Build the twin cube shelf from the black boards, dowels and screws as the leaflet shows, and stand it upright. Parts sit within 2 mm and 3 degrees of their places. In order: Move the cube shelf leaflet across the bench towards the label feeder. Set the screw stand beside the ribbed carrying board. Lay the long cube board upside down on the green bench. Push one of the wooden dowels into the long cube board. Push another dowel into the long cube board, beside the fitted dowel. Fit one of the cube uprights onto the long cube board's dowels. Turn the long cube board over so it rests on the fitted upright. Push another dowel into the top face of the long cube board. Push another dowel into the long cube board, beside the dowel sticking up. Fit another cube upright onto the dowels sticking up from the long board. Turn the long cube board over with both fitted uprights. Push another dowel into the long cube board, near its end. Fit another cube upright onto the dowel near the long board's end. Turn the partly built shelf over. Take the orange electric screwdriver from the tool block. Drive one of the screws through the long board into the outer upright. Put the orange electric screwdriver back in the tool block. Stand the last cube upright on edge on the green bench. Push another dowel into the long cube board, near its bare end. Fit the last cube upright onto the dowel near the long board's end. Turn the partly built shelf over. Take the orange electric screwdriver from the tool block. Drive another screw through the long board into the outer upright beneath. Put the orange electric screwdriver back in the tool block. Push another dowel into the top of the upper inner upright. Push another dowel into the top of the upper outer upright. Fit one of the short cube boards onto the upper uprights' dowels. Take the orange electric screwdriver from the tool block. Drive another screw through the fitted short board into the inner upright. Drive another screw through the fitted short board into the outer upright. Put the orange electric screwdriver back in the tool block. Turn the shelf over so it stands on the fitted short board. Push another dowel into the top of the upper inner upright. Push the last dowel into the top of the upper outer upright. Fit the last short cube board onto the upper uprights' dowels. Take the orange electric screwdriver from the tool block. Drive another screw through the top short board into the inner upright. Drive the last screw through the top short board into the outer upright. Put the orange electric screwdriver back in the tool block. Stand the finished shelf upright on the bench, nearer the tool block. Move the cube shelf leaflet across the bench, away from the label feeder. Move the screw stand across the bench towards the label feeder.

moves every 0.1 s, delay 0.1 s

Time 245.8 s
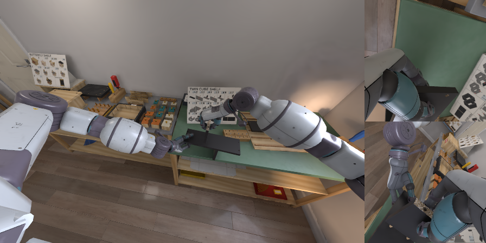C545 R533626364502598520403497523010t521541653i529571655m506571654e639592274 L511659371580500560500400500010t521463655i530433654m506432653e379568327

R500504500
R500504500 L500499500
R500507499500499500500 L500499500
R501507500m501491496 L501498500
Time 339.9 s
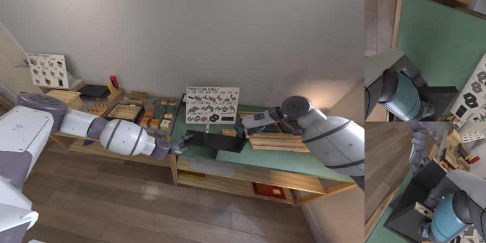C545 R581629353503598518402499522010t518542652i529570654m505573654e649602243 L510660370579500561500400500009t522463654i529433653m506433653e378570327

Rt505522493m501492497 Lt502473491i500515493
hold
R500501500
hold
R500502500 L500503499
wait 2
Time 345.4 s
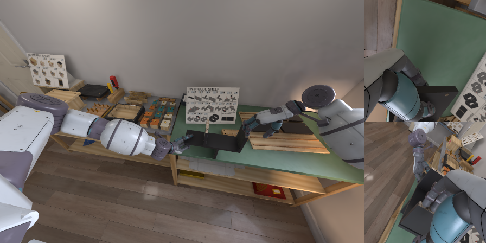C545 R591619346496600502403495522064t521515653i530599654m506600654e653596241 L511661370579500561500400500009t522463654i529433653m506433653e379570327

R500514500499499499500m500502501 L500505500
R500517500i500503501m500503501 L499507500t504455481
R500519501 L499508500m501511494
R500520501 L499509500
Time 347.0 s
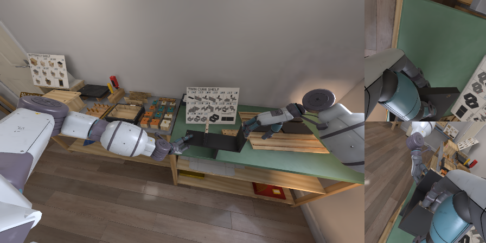C545 R591621346491600503403491522067t521515653i530602655m506602655e652597240 L510662370579499561499400500008t523465655i532436652m507436652e378572327

R496493503500500494500m500502502
R491491508504500494500i500498499 L500498501t504454480m499511494
R484491513507500494500i499497499m499497498
R480495516509500494500
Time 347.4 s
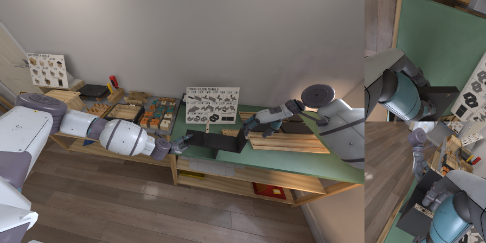C545 R589617347498600505402497522068t521515653i531603655m506604657e652596242 L511660369579500561500400500008t523463654i532434653m507434653e378570326

R481496517509500495500
R487499512507500497500
R493501506504500498500
R497502502
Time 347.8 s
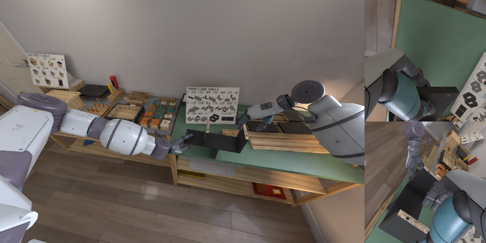C545 R583615354505599516402501521066t521515653i530601655m506601655e650597247 L511660370579500561500400500008t523463654i532434653m505434653e379570327

hold
hold
hold
Li497522489m502513494
R500503499
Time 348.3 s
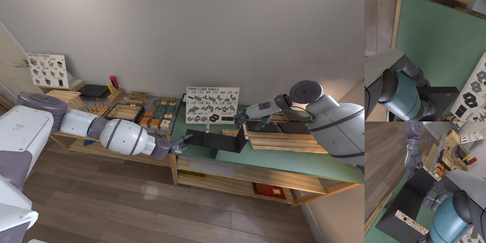C545 R582615355505598518402502521066t521515653i530601655m506601655e649597248 L510660370579500561500400500008t523463654i532434653m505434653e378570327

R500504499 L500503499
hold
hold
hold
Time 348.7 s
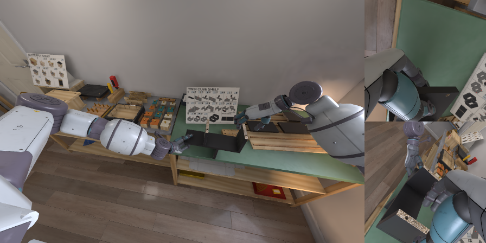C545 R582615354505598518402502521066t521515653i530601655m506601655e650597248 L510661370579500561500400500008t523463654i530434653m506434653e378570327

R498500502501501501500t501502500i500498500m500498500 Lt503457482i499520490m501511494
R496497504503502503500t501505500i500495500m500495500 Lt502464487i499516493m501509496
R492493507506504505500i500495500m500495500 Lt502469490i500512495m500507497
R488490511509506508500t500504500i500495500m500495500 Lt503473491i503510496
R484488513511507510500t500504500i500496500m500496500 Lt502475492i500509496
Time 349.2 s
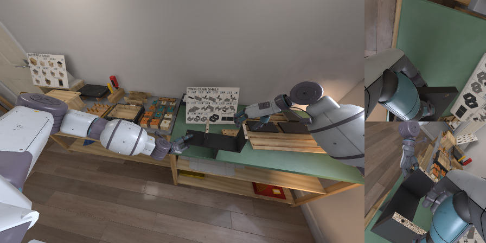C545 R580614356502598522403497524058t522519653i530597655m506597655e649598247 L510661370579500561500400500009t522463654i529434653m507433653e378570327

R482487513513508510500i500498500m500499500 Lt501477493i500508497m500506497
R482489512514509511500t500499500m500499500 Lt501479494
R482491510514510511500t500499500 Lt501480495
R482495507513510511500t500505500i500496500m500497500
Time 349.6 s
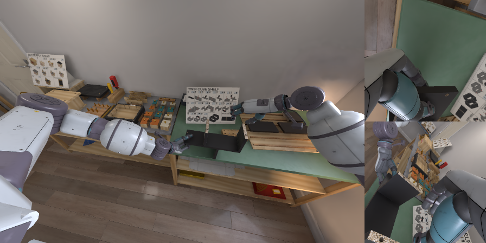C545 R573608362492592538408479533052t522522653i530594655m506594655e648604243 L510661370579500561500400500009t522463654i529433653m506433653e378570327

R482497505514509511500t500501500i500499500m500499500 Lt501481495
R483501501514509511500t500504500i500498500m500499500 Lm501506497
R484505498514510511500t500499500i500502500m500501500
R484508495514510511500 Li501508497
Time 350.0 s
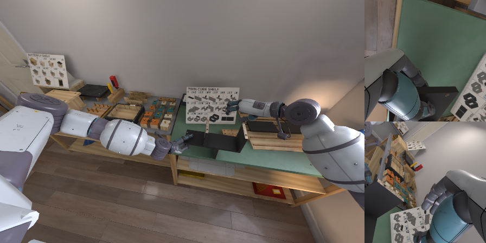C545 R565606365485582555418459539049t522523653i530592655m506592655e644612235 L510661370579500561500400500010t522463655i529433653m506433653e378570327

R484511493514510511500 Lt500481495
R484515491513510510500
R484518488513510510500
R485521486514510510500
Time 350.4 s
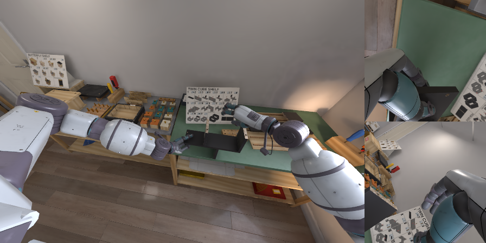C545 R558609364483568571431440541050t522523653i530593655m506593655e634627221 L510661370579500561500400500010t522463655i530433653m506433653e378570327

R486524483514511510500
R486527481513511510500
R486528480513511510500
R487530480513511509500
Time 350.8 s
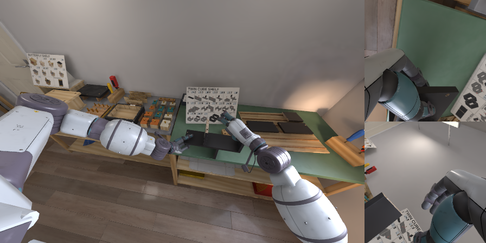C545 R553617358485551585447423537050t522523653i530593655m506593655e614644202 L510661370579500561500400500010t522463655i530433653m506433653e378570327

R487533479512511509500
R487534479512511509500
R488536478512511510500
R488536478513511510500
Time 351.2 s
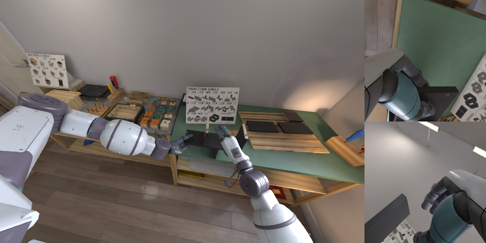C545 R548630349494531595466410528050t522523653i530593655m506593655e594651181 L510661370579500561500400500010t522463655i530433653m506433653e378570327

R489537479512511510500
R489537481512512509500
R489537483512512509500
R489536486512511509500
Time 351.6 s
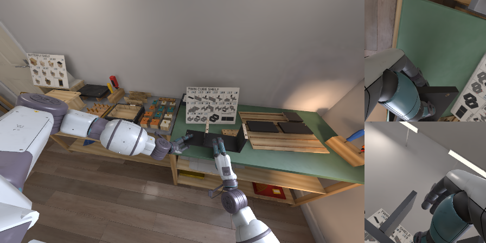C545 R544644340507514599482403515050t522523653i530593655m506593655e582653175 L510661370579500561500400500010t522463655i530433653m506433653e378570327

R491534490511511509500e466511507
R494528498509509508500 Lt500482495
R497521506507507506500
R500513513504505503500
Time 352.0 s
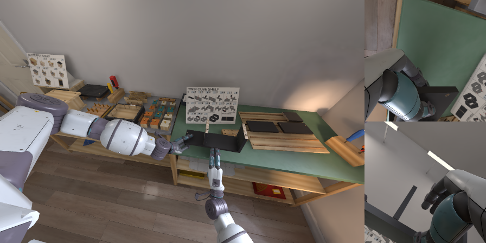C545 R541655336518502598494400503050t522523653i530593655m506593655e572657178 L510661370579500561500400500010t522463655i530433653m506433653e379570327

R502506515
R502502511500501501500
R502501506
hold
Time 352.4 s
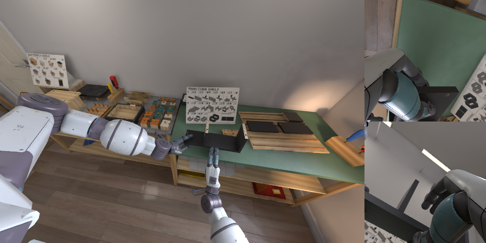C545 R542658341522498597497400499050t522523653i530593655m506593655e567659184 L510661370579500561500400500010t522463655i530433653m506433653e379571327

hold
hold
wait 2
R500498500
hold
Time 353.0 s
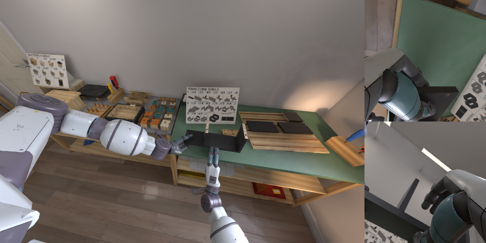C545 R542658342522499597498400499050t522523653i530593655m506593655e567659184 L510661370579500561500400500010t522463655i530433653m506433653e378571327

hold
hold
R502500504t500503500i500497500m500497500
R504500510t500505500i500495500m500495500
R507500519i500495500m500495500
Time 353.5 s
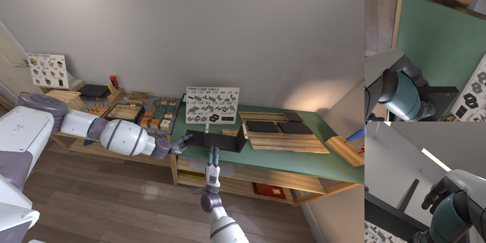C545 R542658342522499597498400499050t522523653i530593655m506593655e567659185 L510661370579500561500400500010t522463655i530433653m506433653e378571327

R508500527t500504500i500495500m500495500
R509500532500499499500t500504500i500496500m500496500
R508500533
R507500527i500498500
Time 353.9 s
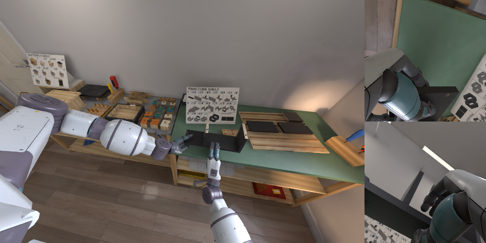C545 R545658352522498598497400499038t522529653i530586655m506586655e568661193 L510661370579500561500400500010t522463655i530433653m506433653e379571327

R504500520t499500500
R502500510t500502500i500498500m500499500
R501500505t500501500i501500500
Rt500501500i500501500
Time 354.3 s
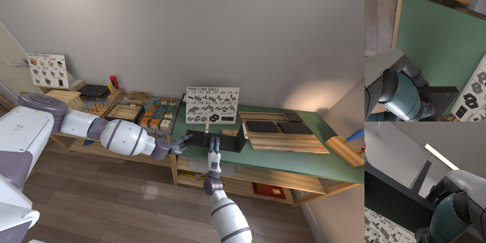C545 R547658361522498598497400499034t521530653i530584655m506585654e568662201 L510661370579500561500400500010t522463655i530433653m506433653e378571327

Ri500501500
hold
hold
Rt500504500i500496500m500497500
Rt500505500i500495500m500495500
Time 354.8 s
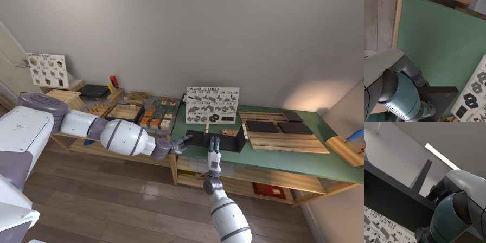C545 R547658361522498598497400499033t522531653i530585655m506584654e568662202 L510661370579500561500400500010t522463655i530433653m506433653e378571327

Rt500505500i500495500m500495500
Rt500504500i500495500m500495500
Rt500504500i500495500m500495500
Rt500504500i500495500m500495500
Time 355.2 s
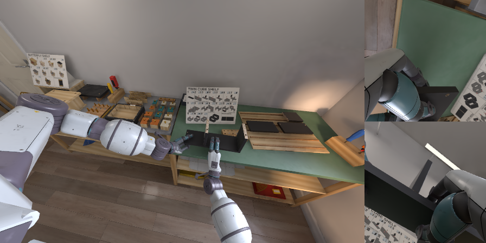C545 R547658361522498598497400499021t522537653i530578655m506578655e568662202 L510661370579500561500400500010t522463655i530433653m506433653e378571327

Rt500504500i500495500m500495500
Rt500504500i500495500m500495500
Rt499505500i500494500m500498500
Rt500506499i500496499m500498499
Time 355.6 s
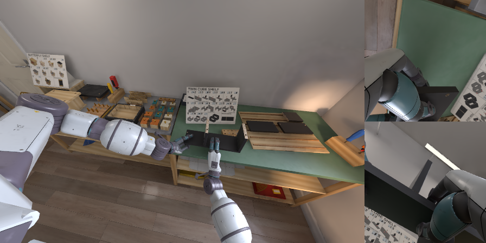C545 R547658361522498598497400499013t522540654i530573655m506573655e568662202 L510661370579500561500400500010t522463655i530433653m506433653e378571327

Rt502519493i500488495m500494496
Rt503530487i499481491m501489495
Rt504533485i499478490m501488494
Rt504533486i499478490m501488495
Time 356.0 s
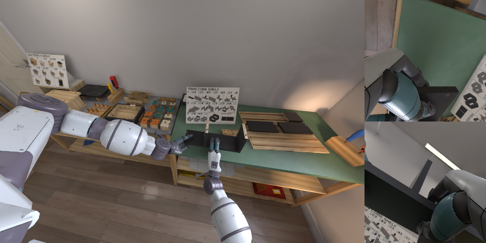C545 R547658361522498598497400499009t522543653i530572654m506573654e568662202 L510661370579500561500400500010t522463655i530433653m506433653e378571327

Ri500478491
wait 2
Lt500491498i500504498m500503498
Lt500501500i500501500m500501500
Li500499500m500499500
hold
Lt500500499i500499500m500499500
Lt500501500i500499500m500498500
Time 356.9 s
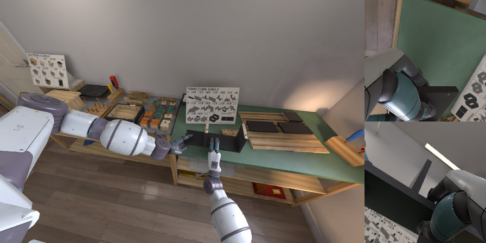C545 R547658361522498598497400499009t522543653i532572654m506572654e568662202 L510661370579500561500400500013t522465655i530431653m506432654e378571327

Lt500504500i500495500m500494500
Lt499505499i500488500m500487500
Lt499505499i500485501m500486501
Lt499506499i500485501m500487501
Lt500507500i500488501m500489501
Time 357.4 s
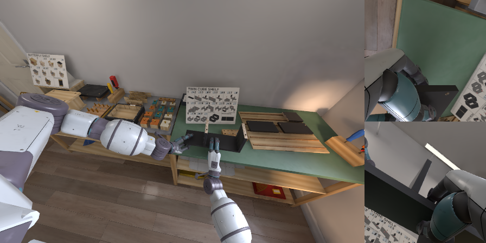C545 R547658361522498598497400499009t522543653i532572654m507572654e568662202 L511661370579500561500400500032t522470654i530418654m506418654e379571327

Lt500507499i500491500m500490500
Lt500504500
hold
hold
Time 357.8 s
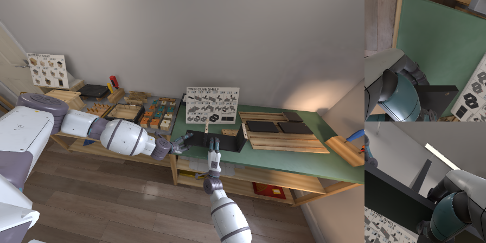C545 R547658361522498598497400499009t522543653i532572654m507572654e568662202 L510661370579500561500400500049t521477653i530408654m506408654e379571327

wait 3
L499500499
L497500497
L492500494
L486500489
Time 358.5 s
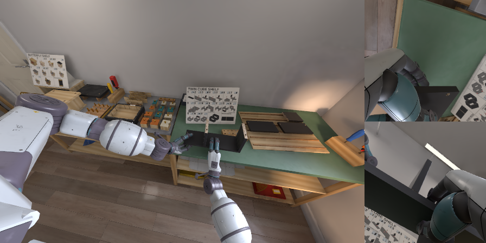C545 R547658361522498598497400499009t522543653i532572654m507572654e568662202 L509661369579500561500400500050t521477654i530407654m506407654e377570326

L481500484500499500500
L476500479500498500500
R500499499 L478500475500496500500
R500497499 L484499472500493499500
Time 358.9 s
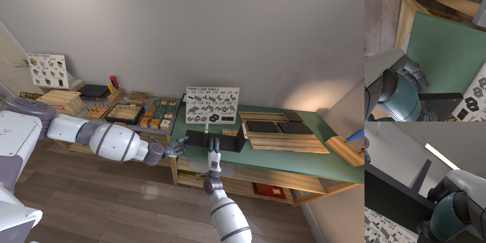C545 R547658361521498598497400499009t522543653i532571654m507572654e568662201 L500661361577500563500400500050t521477654i530407654m506407654e369571319

R500493500 L493498470500489499500
R501488500500501498500e504500498 L501498468500485499500e508524499
R500482500499501495500 L506498467500483499500
R500480500498500490500 L509498467500482499500
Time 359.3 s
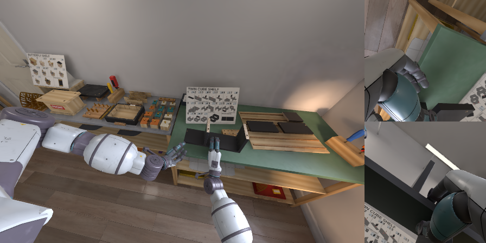C545 R547655361522499597495400500009t524542653i531571654m507570654e568662201 L498660350567500575499400501050t521477654i530407654m506407654e368577317

R499478500497500486500m500492496 L509498469500482499500
R500480499497500483500 L508498472501483499500
R499483498496500481500 L506499477501486499500
R499485499496499480500 L505499484500490499500
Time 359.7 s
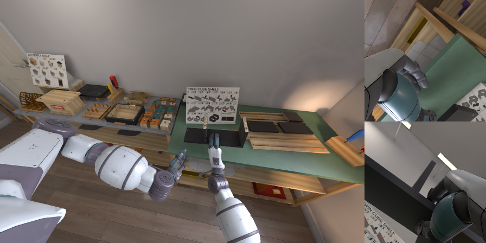C545 R547647361523499597476403504009t524542653i532571654m506570654e573661198 L500659339548499588498400500050t521477654i530407654m506406654e378591318

R499486499496499480500 L503500491500494499500
R499488499496499480500
R499490499496500480500
R498490500496500481500
